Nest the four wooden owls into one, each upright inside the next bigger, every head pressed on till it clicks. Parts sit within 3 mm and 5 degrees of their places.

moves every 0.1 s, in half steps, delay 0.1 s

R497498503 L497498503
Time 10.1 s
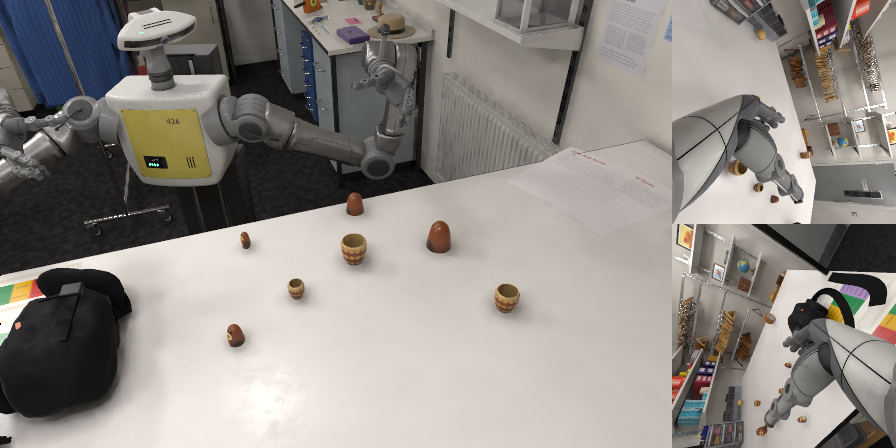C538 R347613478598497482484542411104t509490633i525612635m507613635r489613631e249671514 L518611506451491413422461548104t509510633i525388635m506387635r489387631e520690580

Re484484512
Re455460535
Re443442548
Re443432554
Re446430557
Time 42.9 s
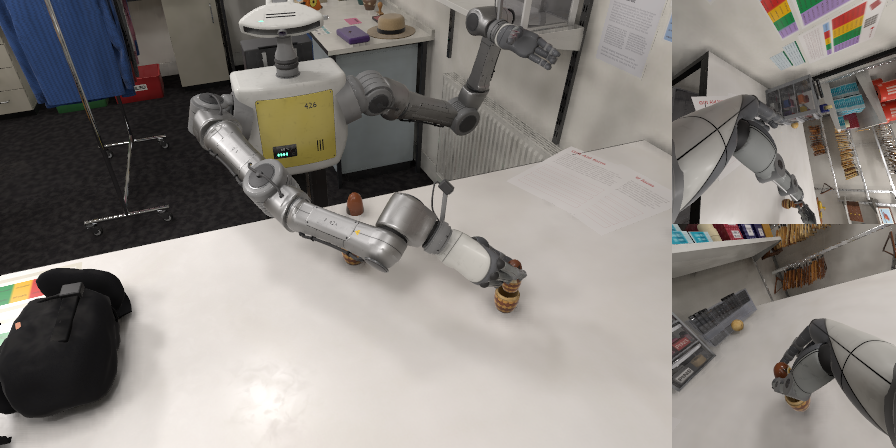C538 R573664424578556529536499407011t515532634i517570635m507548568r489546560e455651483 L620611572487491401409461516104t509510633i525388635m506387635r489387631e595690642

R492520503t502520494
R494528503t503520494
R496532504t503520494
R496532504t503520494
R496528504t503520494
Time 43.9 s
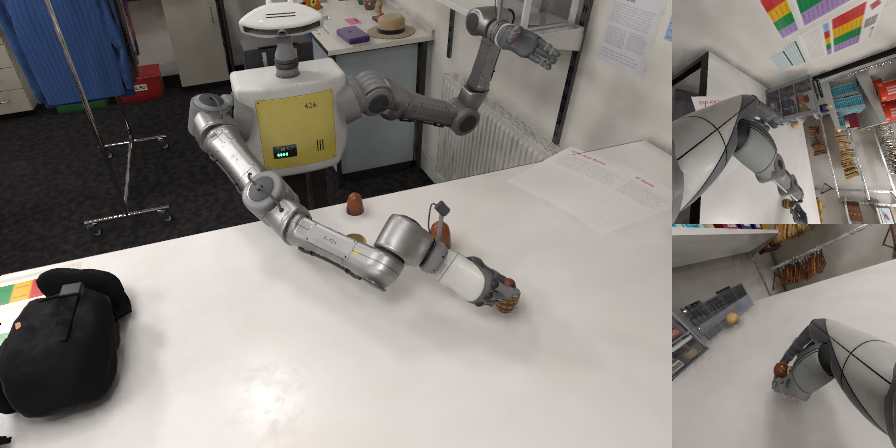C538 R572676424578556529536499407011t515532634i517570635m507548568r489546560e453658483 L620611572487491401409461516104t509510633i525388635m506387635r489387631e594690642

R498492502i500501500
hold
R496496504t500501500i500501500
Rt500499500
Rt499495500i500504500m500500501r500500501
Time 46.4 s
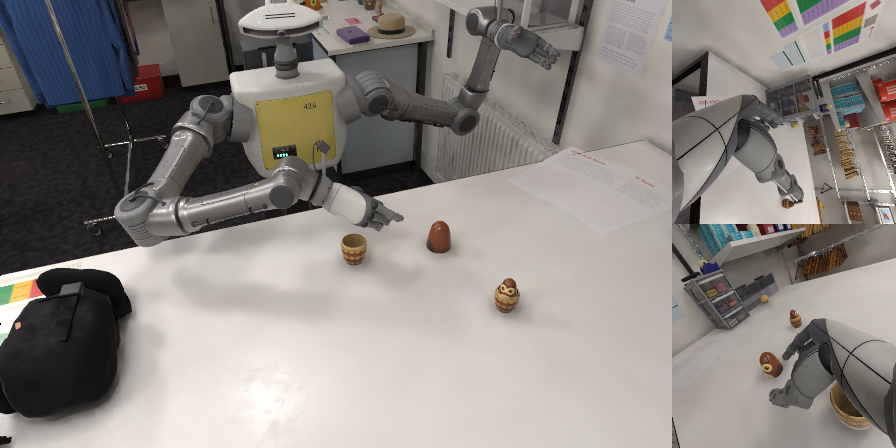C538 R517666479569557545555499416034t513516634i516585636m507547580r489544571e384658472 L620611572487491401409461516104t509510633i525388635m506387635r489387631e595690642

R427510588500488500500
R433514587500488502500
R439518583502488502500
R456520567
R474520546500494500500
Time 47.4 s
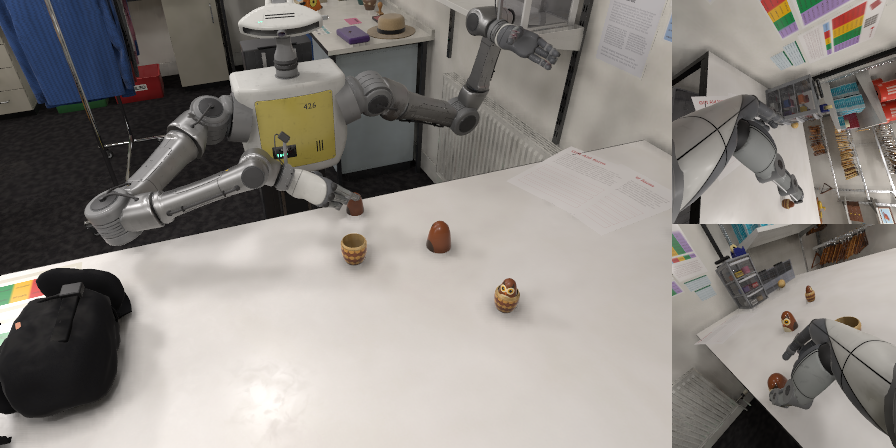C538 R496673509563557553564500424034t513516634i516585636m507547580r489544571e366662479 L620611572487491401409461516104t509510633i525388635m506387635r489387631e595690642

hold
hold
R498500500
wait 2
R503510508t500502500i500499500
R511524513
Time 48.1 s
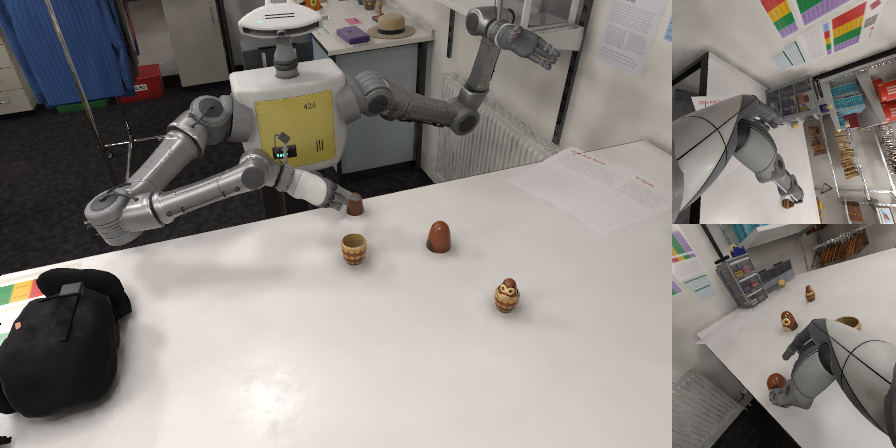C538 R496673509563557553564500424034t513516634i516585636m507547580r489544571e366662479 L620611572487491401409461516104t509510633i525388635m506387635r489387631e595690642

R515532515t500507499i500494499
R515536515t500501500i500499500
R513532515t500502500i500497500
R509524513t500508499i501491499m500500498r500500499
R503512506t499500500i500498500m500500501r500499501
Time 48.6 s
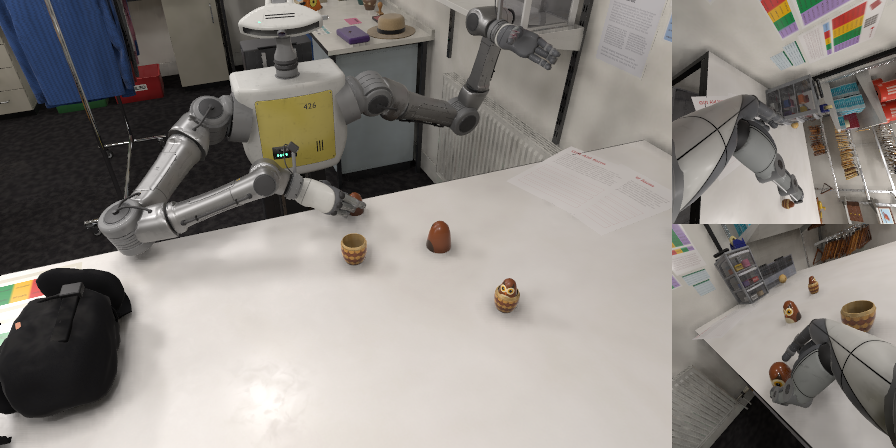C538 R500682512563557553565500424029t514520634i516582635m507547580r489544571e371670479 L620611572487491401409461516104t509510633i525388635m506387635r489387631e595690642

R500504502i500501500m500500501
Ri499505501r500500501
R498498502t500499500i500497500
hold
Ri500494500
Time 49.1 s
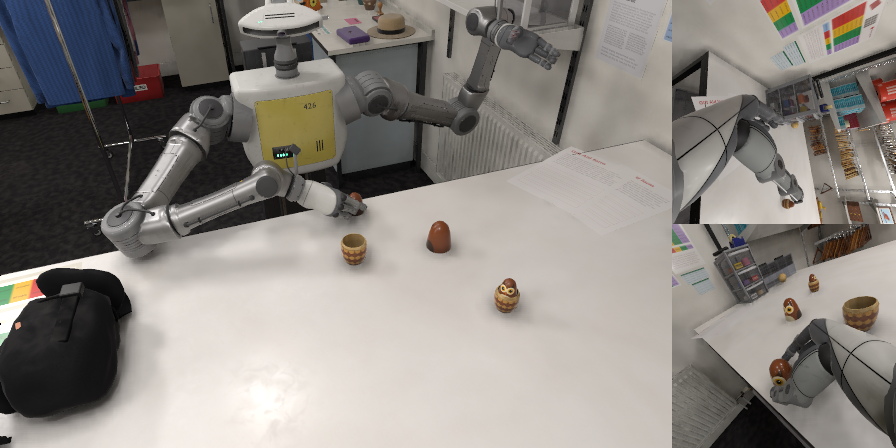C538 R501683513563557553564500424027t514520634i516580636m507547580r489544571e372671479 L620611572487491401409461516104t509510633i525388635m506387635r489387631e595690642

Ri500495500
Ri500495500
Ri500495500
Ri500495500
Rt500504500i500496499
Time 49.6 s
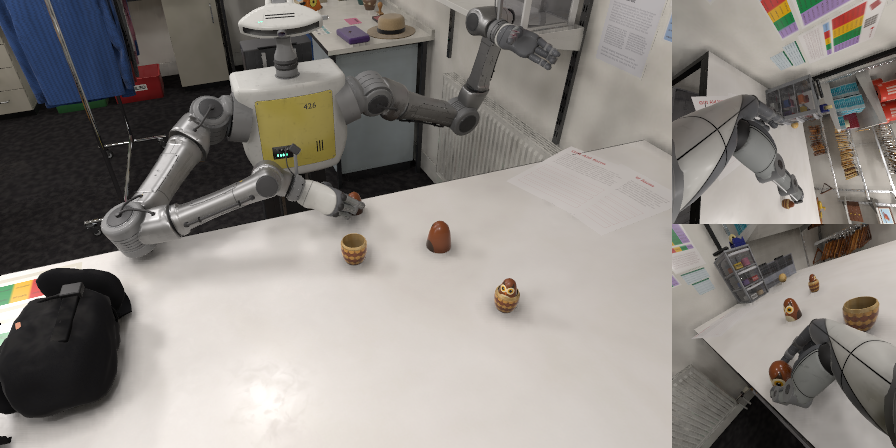C538 R501683513563557553564500424024t514520634i517573636m507547580r489544571e372671479 L620611572487491401409461516104t509510633i525388635m506387635r489387631e595690642

Rt501510499i501493498m500500497r500500497
Rt501511499i501493498
R498488502t501512499i501491498m500500496r500500497
R498472502t501511499i501490498m500500497r500500497
R498460502t501511498m500500497r500500497
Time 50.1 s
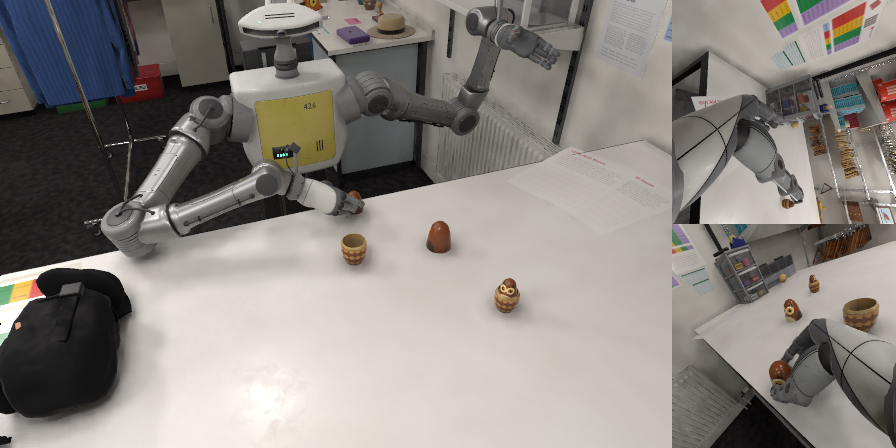C538 R501681513563557553564500424021t514522634i517572635m507547577r489544568e372671479 L620611572487491401409461516104t509510633i525388635m506387635r489387631e595690642

R498460502t501511498i501489497m500500497r500500497
R498470502t501511498i501488497m500500497r500501497
R496484502t501512498m500500497r500501497
Rt500512498m500500497r500501497
Rt501513498m500500497r500501497
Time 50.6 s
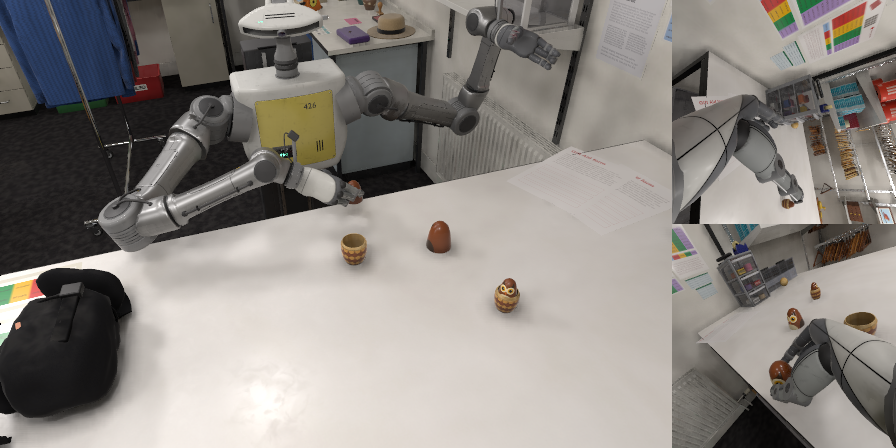C538 R501674513563557553564500424021t514522634i517572635m507547572r489545563e373665477 L620611572487491401409461516104t509510633i525388635m506387635r489387631e595690642

Rt501513497i502487496m500500497
R505494492500502500500t501514497m500501497r500501498
R518482479500504500500t501514497i502486496r500501499
R533470461500506500500t501515497
R547464442500508500500t501515497
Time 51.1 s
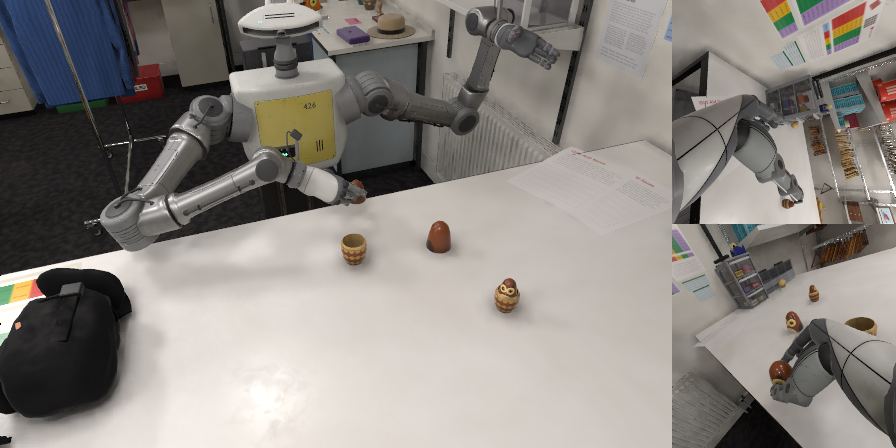C538 R504672509564557552563500422021t514522634i517571635m507548568r489546560e375664476 L620611572487491401409461516104t509510633i525388635m506387635r489387631e595690642

R556464428500510500500t501516497
R563468423500510498500t501517497i502485496
R565472419498510498500t501519496i502483495
R565474417498512498500t501521495i502481494
R565476417500512498500t501521495
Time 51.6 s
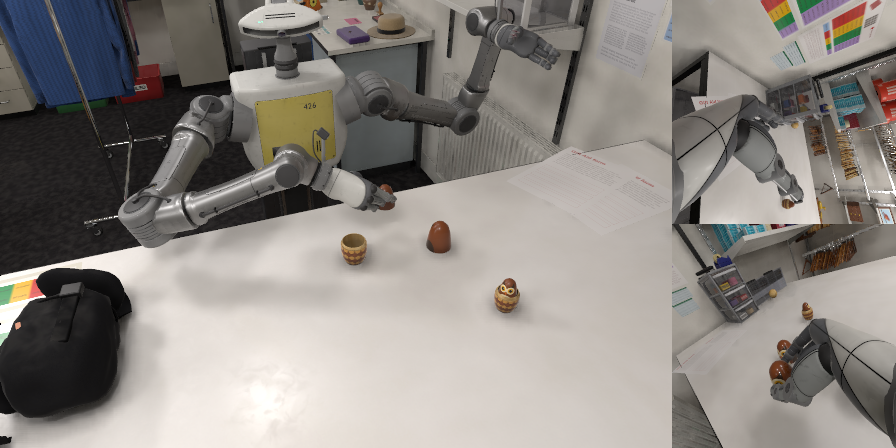C538 R521663489568557547557500418021t514523634i517571635m507548568r489546560e388659472 L620611572487491401409461516104t509510633i525388635m506387635r489387631e595690642

R565480419500512500500t501521495
R565484417498512500500t501520495
R567486415498512498500t501520495
R567488417498514498500t501520495
R567490417498514498500t501520495
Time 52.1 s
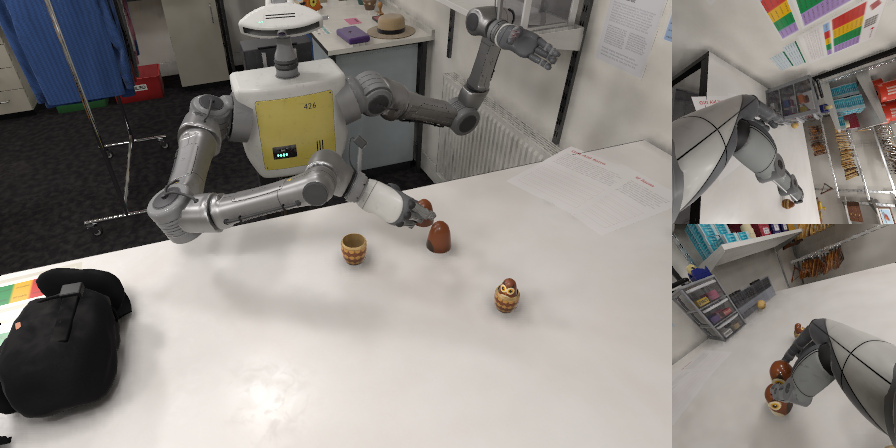C538 R539659465572557541549501413021t514523634i516571635m507548568r489546560e405655470 L620611572487491401409461516104t509510633i525388635m506387635r489387631e595690642

R567492417498512498500t501520495
R567496417498512500500t500520495
R565500415498514500500t500520495
R567500415498514498500t500520495
R565504419498514498500t500520495
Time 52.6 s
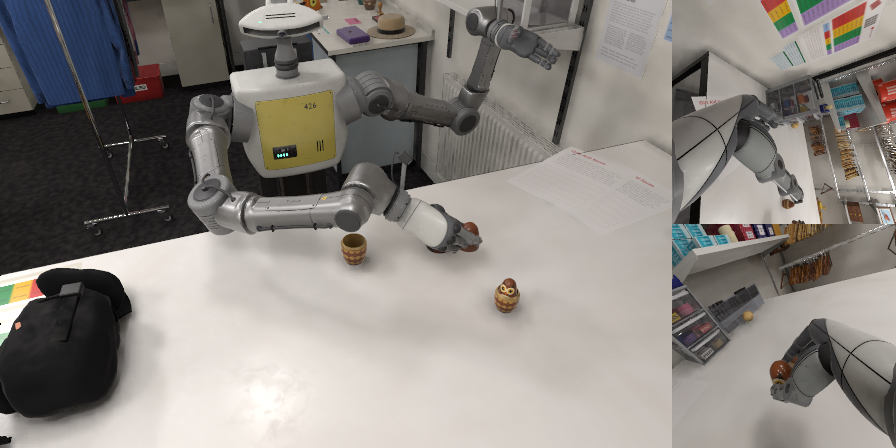C538 R558658442575557533540501408021t514523634i516571635m507548568r489546560e427652472 L620612572487491401409461516104t509510633i525388635m506387635r489387631e595690642

R563510423498514498500t500520495
R554514434498512498500t500520495
R538516453498510498500t500520495
R520514474t500520495
Rt500520495
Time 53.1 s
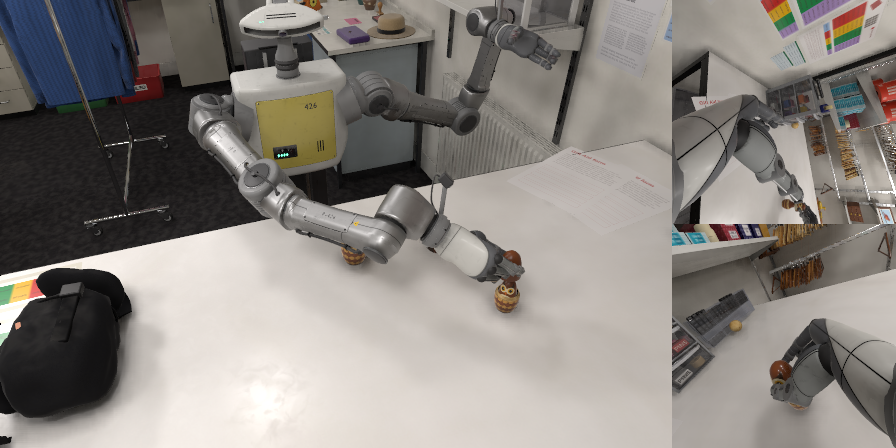C538 R573662424578557528533501406021t514523634i516571635m507548568r489546560e452649482 L620612572487491401409461516104t509510633i525388635m506387635r489387631e595690642

R498500498498504500500t500520495
Rt500520495
Rt499520495
R496506506t499520495
R494518505500500502500t499520495
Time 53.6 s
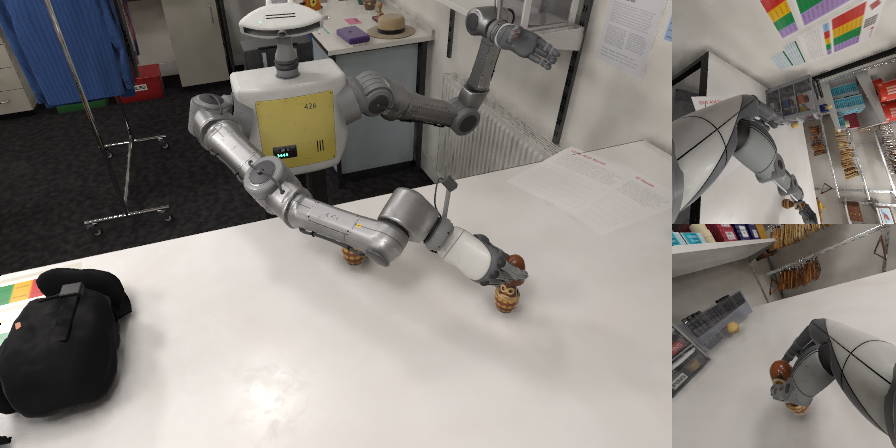C538 R573662423578557526532500405021t514523634i516571635m507548568r489546560e455649483 L620611572487491401409461516104t509510633i525388635m506387635r489387631e595690642

R494528503t499520495
R496534504t499520495
R496532504t499520495
R496522504t499520495
R496516504t499520495
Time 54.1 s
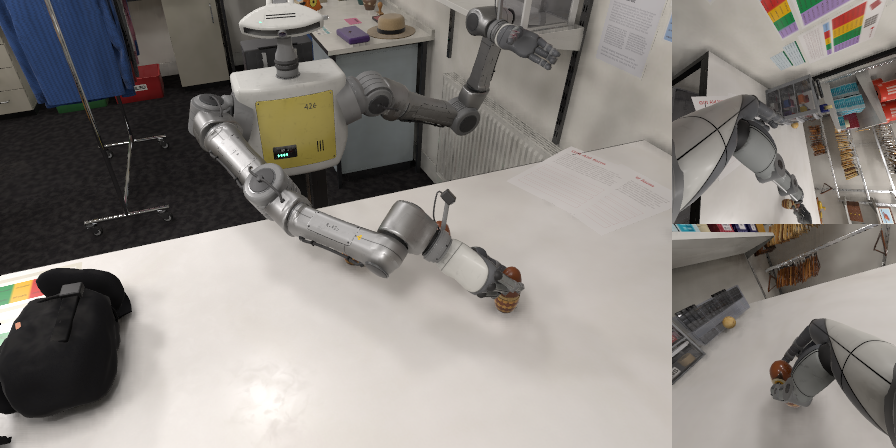C538 R573671423578558526532500405021t514523634i516571635m507548568r489546560e455653483 L620611572487491401409461516104t509510633i525388635m506387635r489387631e595690642

R496514504t499520495
R498516504t499520495
R498520502t498520495i503480494
R498522502t498520495
Rt498520495
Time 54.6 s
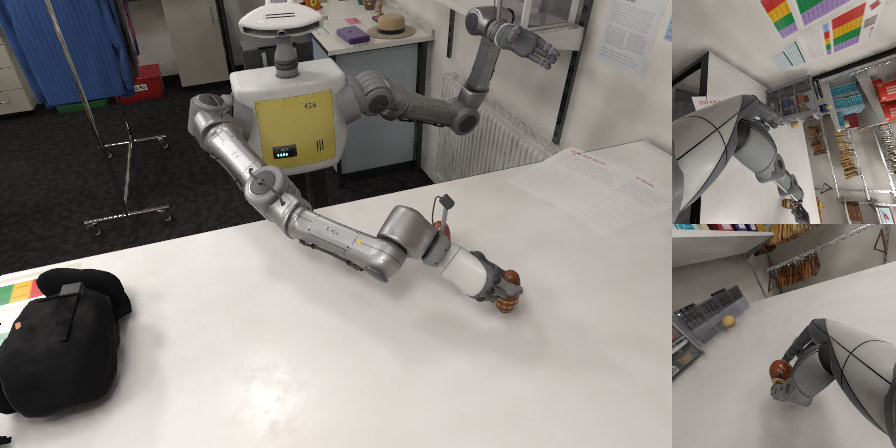C538 R573673424578557526532500405021t514523634i517572635m507548568r489546560e455655484 L620611572487491401409461516104t509510633i525388635m506387635r489387631e595690642

R496506502t498520495
R498494502t498520495
R498480502t498520495
R496466502t498520495
R496460504500500500500t498520495
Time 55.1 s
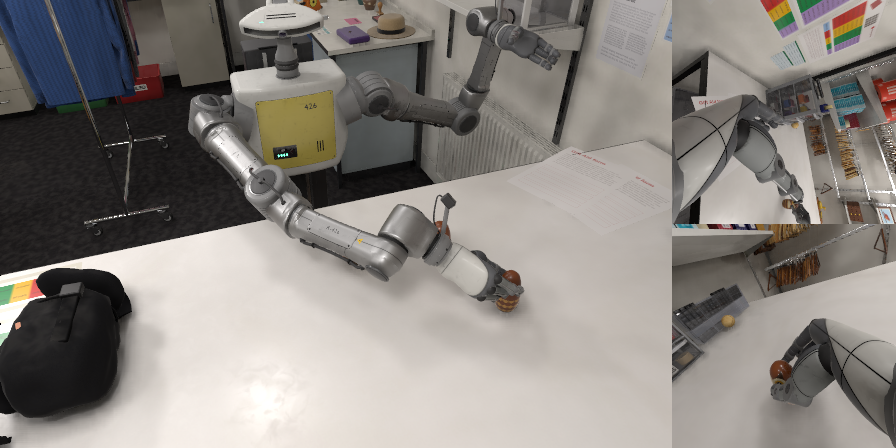C538 R573671423577558526532500405021t514523634i516571635m507548568r489546560e455654484 L620612572487491401409461516104t509510633i525388635m506387635r489387631e595690642

R496466506t498520495
R496478504t498520495
R496488502t498520495
Rt498520495
Rt498520495
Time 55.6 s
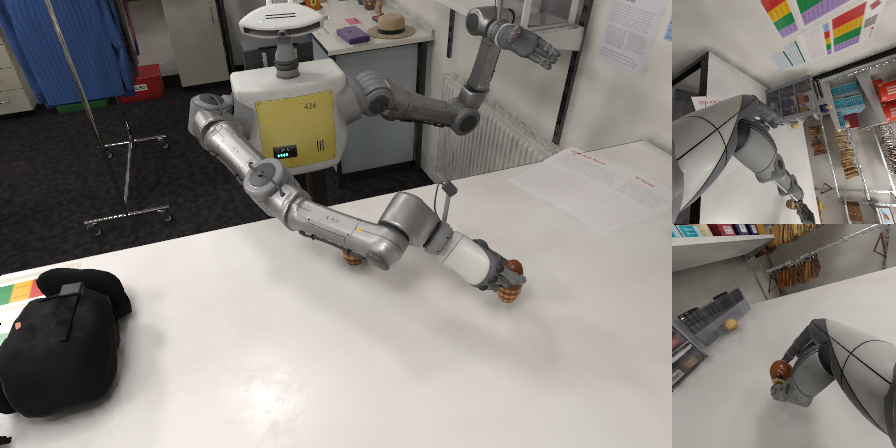C538 R573666423577558526532501405021t514523634i516571635m507548568r489546560e455650483 L620611572487491401409461516104t509510633i525388635m506387635r489387631e595690642

Rt498520495
Rt498520495
Rt497520495
R494496505t497520495
Rt497520495
Rt497520495
Rt497520495
Rt497520495
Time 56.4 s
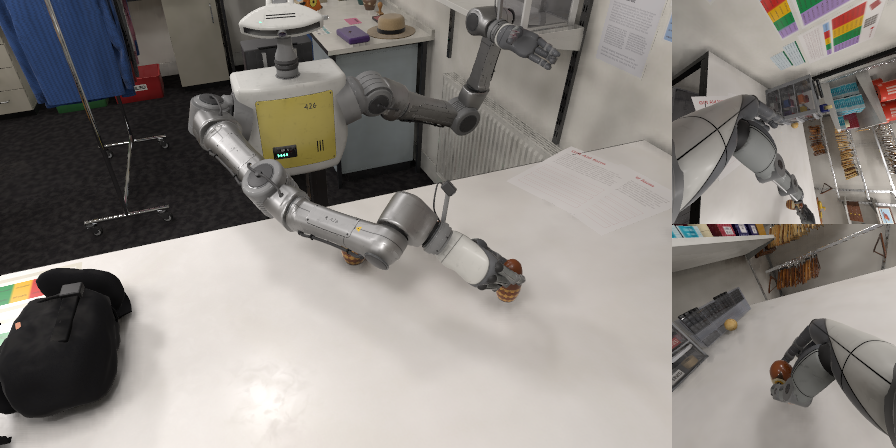C538 R573666424577558526532501405021t514523634i516571635m507548568r489546560e454650483 L620611572487491401409461516104t509510633i525388635m506387635r489387631e595690642

R494496505t497520495
R479490512500498500500t497520495
R460482521t497520495
R439476531500496500500t497520495
R420476542500494500500t497520495
R412476549500494500500t497520495e394510465
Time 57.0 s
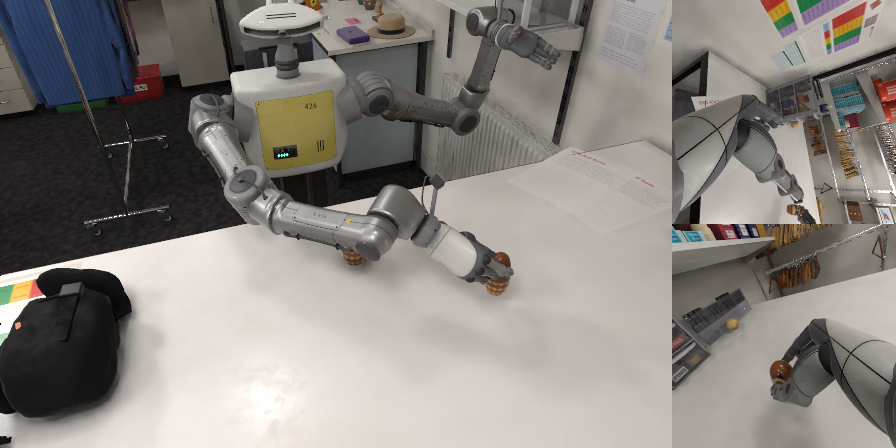C538 R566663427577558527533500405021t514523634i516571635m507548568r489546560e442651477 L620612572487491401409461516104t509510633i525388635m506387635r489387631e595690642

R407478553502492500500t497520495e398512474
R407480553502492500500t496520495e401512482
R408482551502492502500t496520495
R408482551502492502500t496520495
R407486553502492500500t496520495
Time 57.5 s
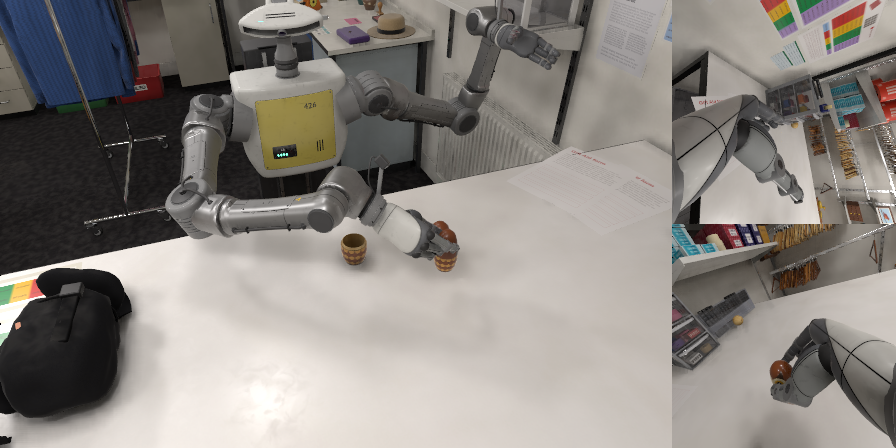C538 R542658441576558530536500407021t514523634i516571635m507548568r489546560e413653470 L620611572487491401409461516104t509510633i525388635m506387635r489387631e595690642

R407488553502492500500t496520495
R408490551502492500500t496520495
R408492551500492500500t496520495
R407496553500492502500t496520495
R412500549502492502500t496520495
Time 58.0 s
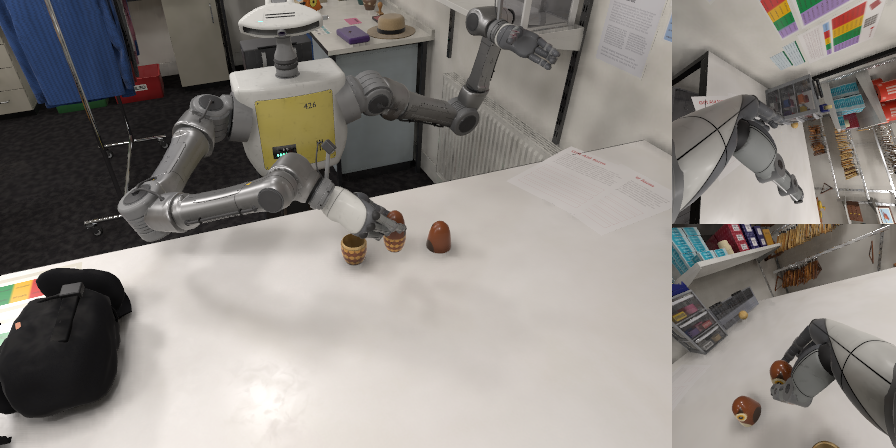C538 R518655454575557533541500409021t514523634i516571635m507548568r489546560e387653471 L620611572487491401409461516104t509510633i525388635m506387635r489387631e595690642

R420504546502492500500t496520495
R439508535t496520495
R458508525500494500500t496520495
R477504512t495520495
R492500505t495520495
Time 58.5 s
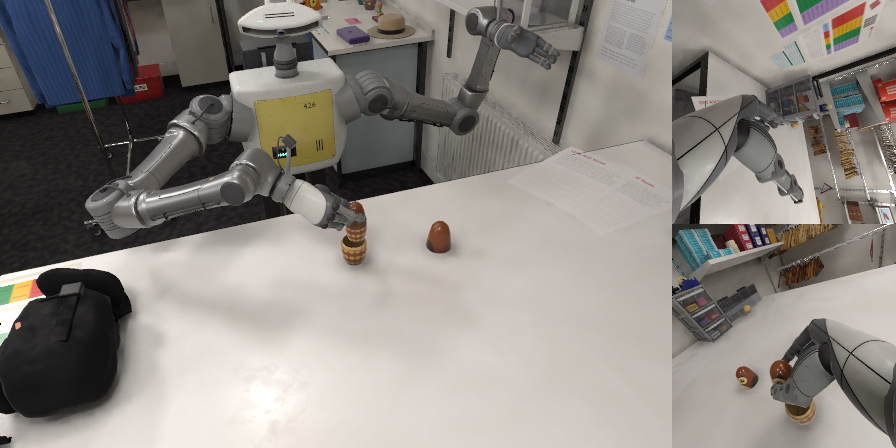C538 R500657465573557537545500411021t514523634i516571635m507548568r489546560e369655477 L620611572487491401409461516104t509510633i525388635m506387635r489387631e594690642

Rt495520495
Rt495520495
Rt495520495i504480494
Rt495520495
R498498500t495520495
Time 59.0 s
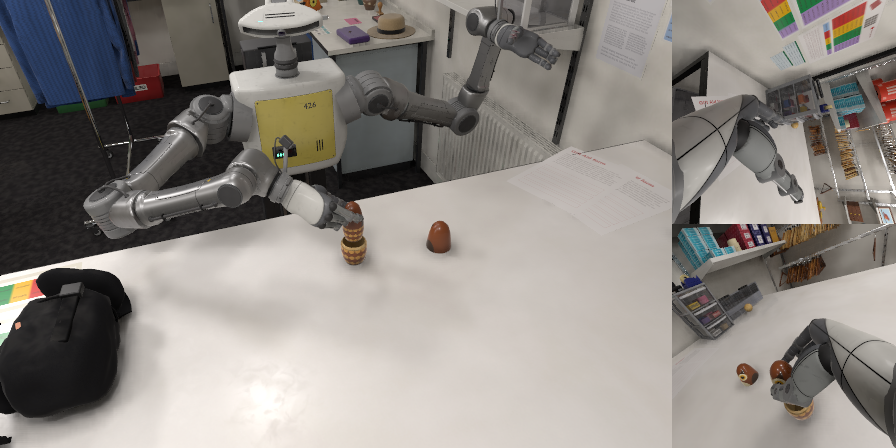C538 R499657465573558538546500411021t514523634i517571635m507548568r489546560e368656477 L620611572487491401409461516104t509510633i525388635m506387635r489387631e595690642

Rt495520495
R498500500t495520495i501481494
Rt495520495
Rt495520495
Rt495520495
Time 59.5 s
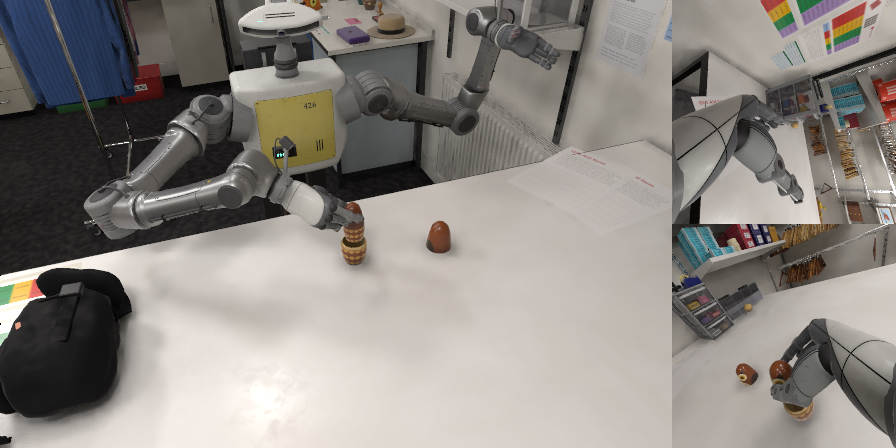C538 R499657465572558538546500411021t514523634i517571635m507548568r489546560e368656477 L620611572487491401409461516104t509510633i525388635m506387635r489387631e594690642

Rt495520495
R498508504502500502500t495520495
R496520504t495520495
R496530502500500502500t495520495
R496536502t495520495
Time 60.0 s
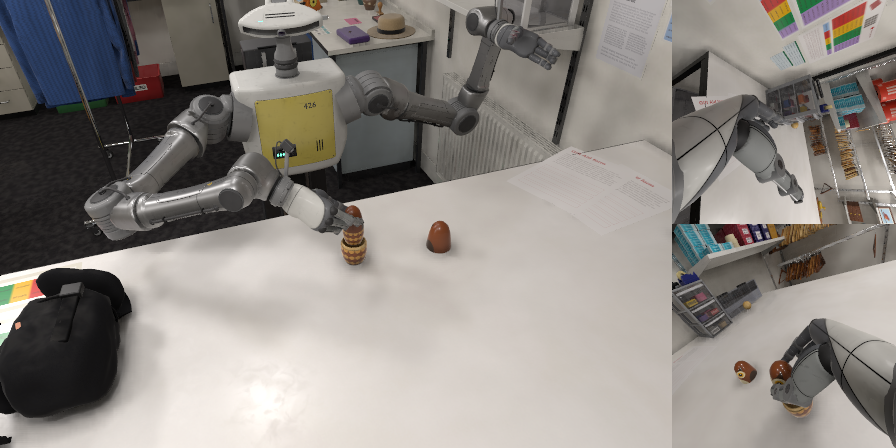C538 R499661465572558538546502411021t514523634i517571635m507548568r489546560e368657477 L620612572487491401409461516104t509510633i525388635m506387635r489387631e594690642

R498538502t495520495
R498538502t495520495
R498532502t495520495
R498526502t495520495
R496516502t495520495
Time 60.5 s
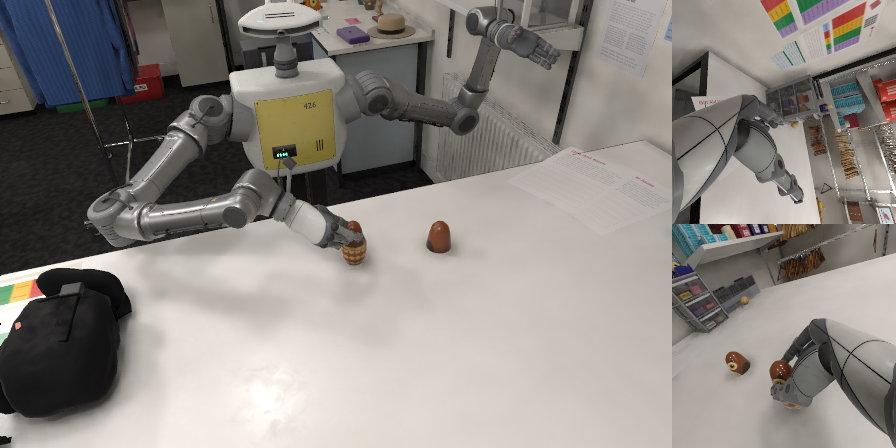C538 R499671465572558538546502411021t514523634i517571635m507548568r489546560e367662478 L620611572487491401409461516104t509510633i525388635m506387635r489387631e594690642

Rt496516496i503484495
Rt498506499i501494499
Rt500499500i499500500
Ri499501500
Ri500501500
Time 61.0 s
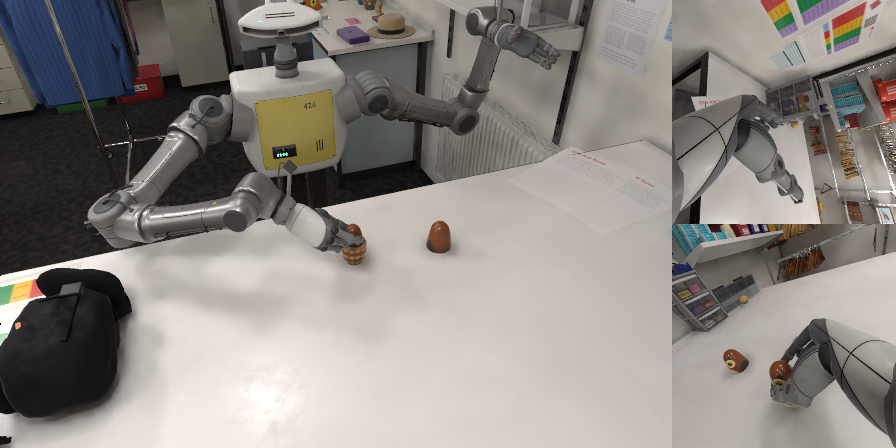C538 R499672465572558538546501411023t514521634i517572636m507548568r489546560e367663479 L620611572487491401409461516104t509510633i525388635m506387635r489387631e594690642

Rt500500499i500501500
Rt500498500i500502500
Rt499495500i500507500m500499503r500499503
Ri500509500m500499507r500498506
Rt500498501i500506500m500499509r500497507
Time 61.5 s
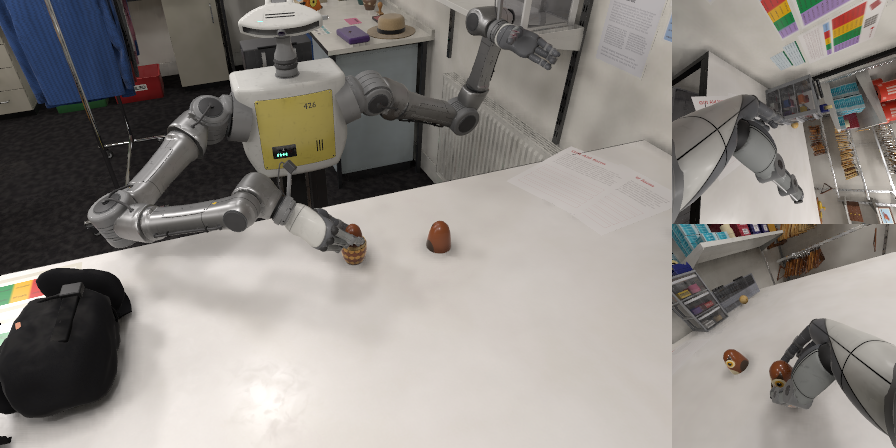C538 R499672465572559538546502411029t513518634i517578636m507548569r489546562e367663479 L620611572487491401409461516104t509510633i525388635m506387635r489387631e594690642

Rt500501501m500499508r500498507
Rt500503500m500500505r500499505
Rm500500503
Rr500500502
Rt500501500m500500501
R498496502t500499500i500502500
R498482500500504500500t499495500i499506500
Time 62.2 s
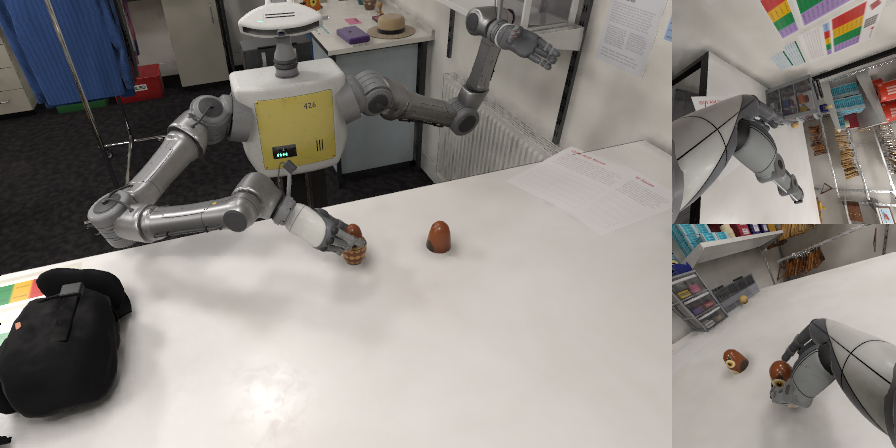C538 R499672465572559538546502411029t513519634i517582636m507547580r489543571e367663479 L620611572487491401409461516104t509510633i525388635m506387635r489387631e594690642

R502464498500506500500t499492500i500508500
R528454504500510500500i500506500
R559456513498514500500
R583470519498516500500
R593486522498516500500
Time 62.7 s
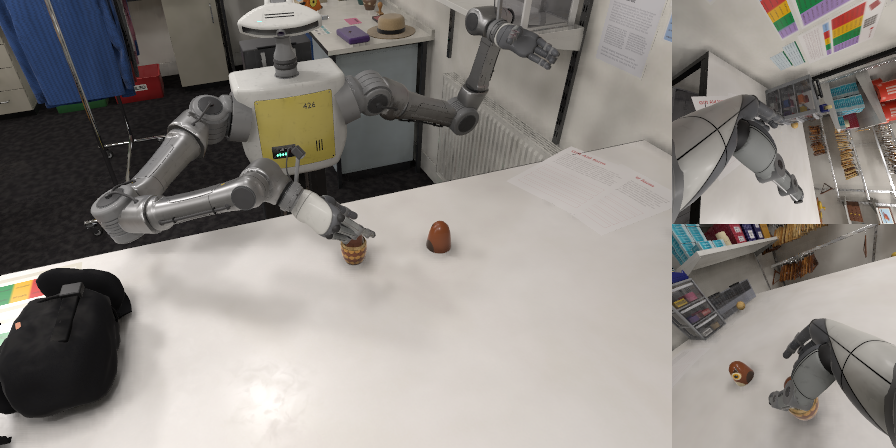C538 R506664466574558533540501408040t512512634i516590636m507547580r489543571e374657475 L620611572487491401409461516104t509510633i525388635m506387635r489387631e594690642

R594498524498516500500
R594506526498518500500
R586518525498518500500
R578524524498516500500
R559526517498512500500
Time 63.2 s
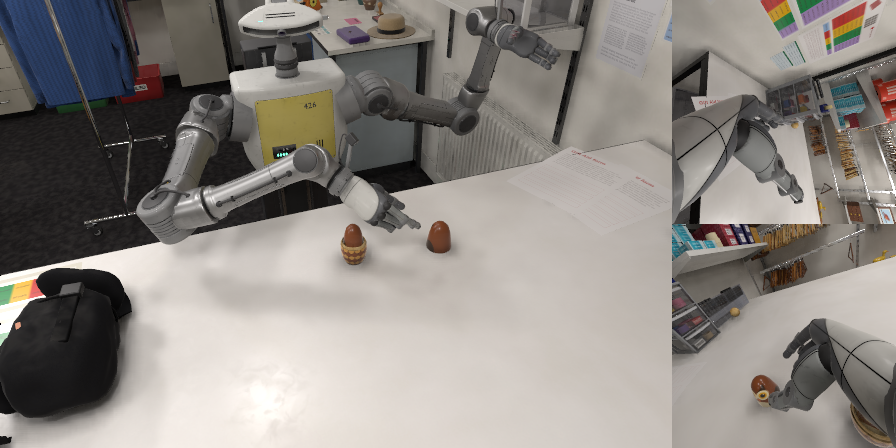C538 R531664471578559521526501403041t512511634i516590636m507547580r489543571e402656470 L620612572487491401409461516104t509510633i525388635m506387635r489387631e595690642

R537524511498508500500
R515514507
R502504504500502500500
R498500502500502500500
R498498502
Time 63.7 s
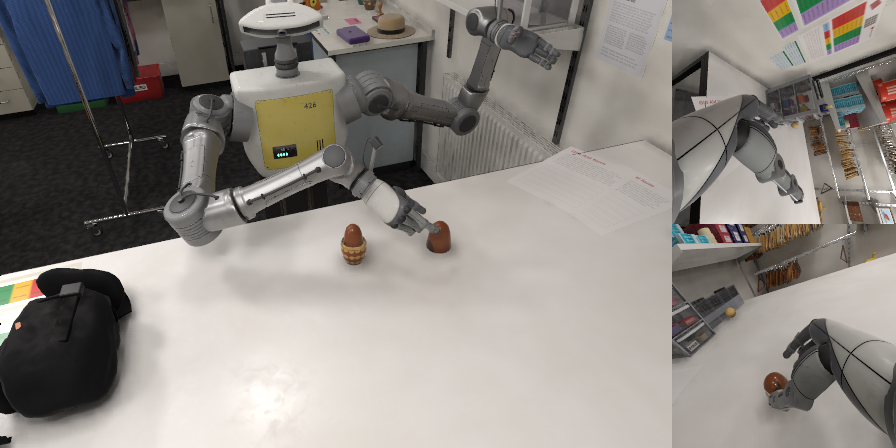C538 R541669473579559516520500402041t512511634i516590636m507547580r489543571e413658470 L620611572487491401409461516104t509510633i525388635m506387635r489387631e595690642

R498500502t501503500i500499500
R506510504
R514524505t500507500i500494500r500500499
R520536506t500499500i500499500r500501500
R521538508
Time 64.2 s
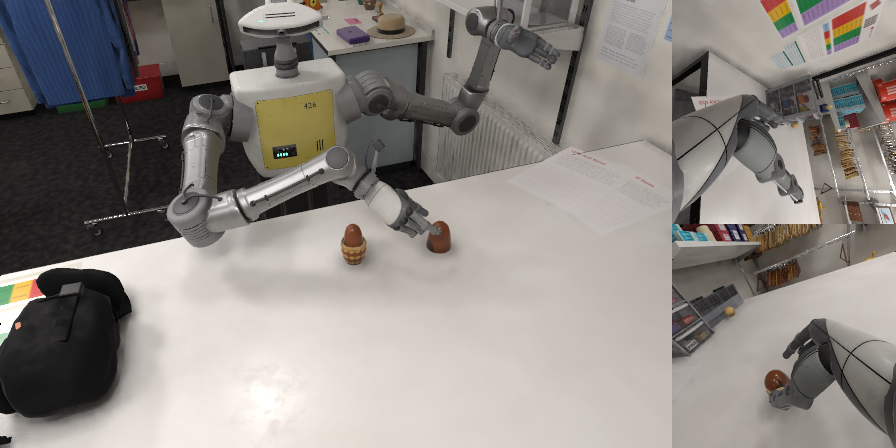C538 R543672473579559516519500402037t513515634i516588636m507547580r489543571e415660471 L620611572487491401409461516104t509510633i525388635m506387635r489387631e595690642

R519536508t500506499i500493499m500500499r500500499
R516528505t500498500i500499500m500500501r500499500
R508516503t500498500i500499500
Rt500498500i500503500m500500501r500500501
Rt500501500
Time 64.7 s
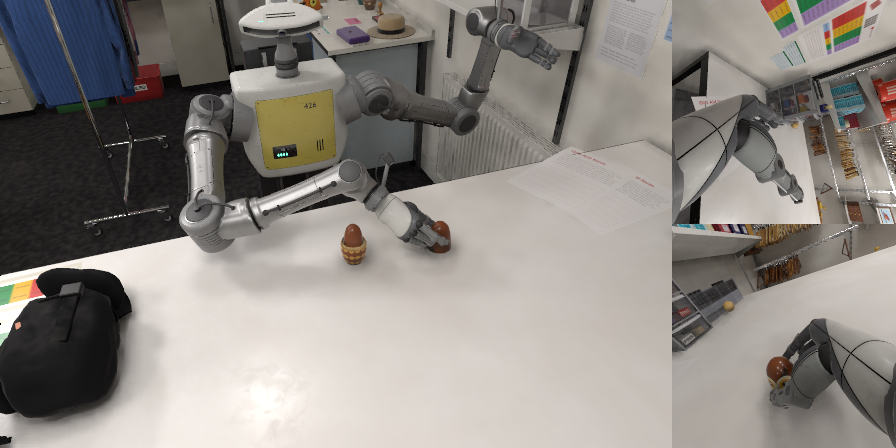C538 R548681474579559516519500402035t513515634i516585635m507547580r489543571e419665472 L620612572487491401409461516104t509510633i525388635m506387635r489387631e595690642

Rt500501500i500499500
R498498502t501503500i500495500
Rt501504500
Ri500495500
Ri500495500
Rt499500500i500498500
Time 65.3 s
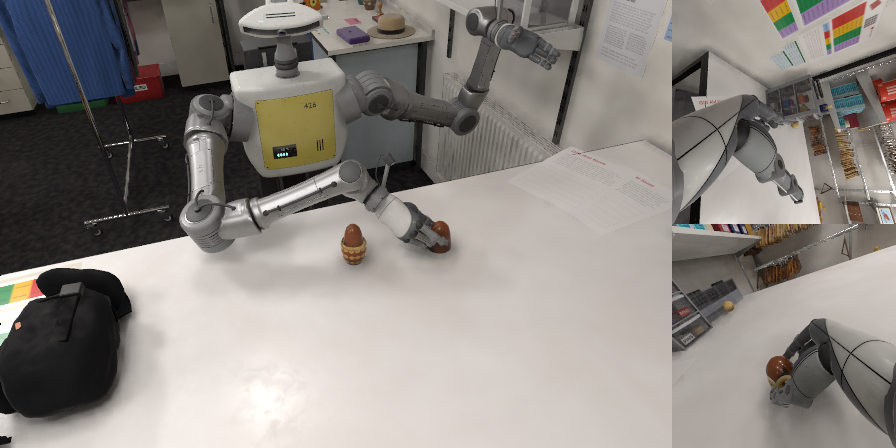C538 R548681474579559516519500402030t513518634i516581635m507547580r489543571e419665472 L620611572487491401409461516104t509510633i525388635m506387635r489387631e595690642

Rt500508499i501491498m500500498r500500498
Rt501516498i502485497m500500496r500500497
R498496502t501520497i502482496r500500497
R498482502t502521496i502481496m500500496r500500497
R498464502t502521496m500500497r500500497
R498456502t502521496m500500497r500500497
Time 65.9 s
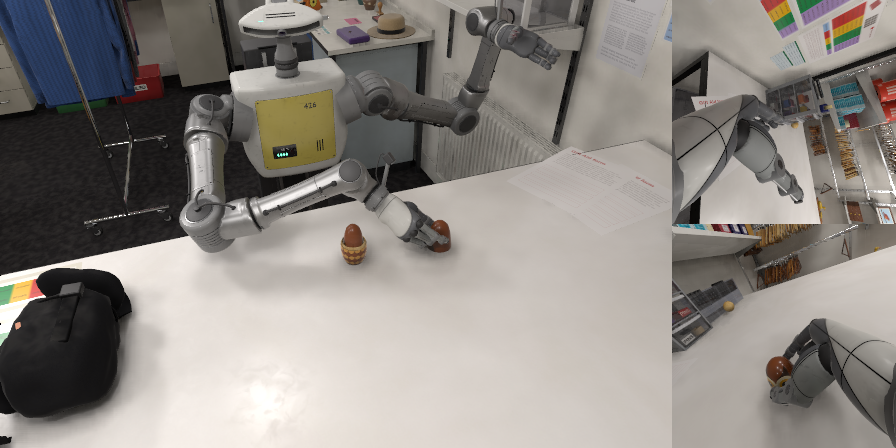C538 R548680474579559516519500402027t513519634i517578635m507547576r489543568e419664472 L620611572487491401409461516104t509510633i525388635m506387635r489387631e595690642

R498460502t501520496i502480495m500500497r500500497
R496476502t501520496m500500497r500501497
Rt502520496m500500497r500501497
Rt502520496m500500497r500501497
Rt502520496m500500497r500501498
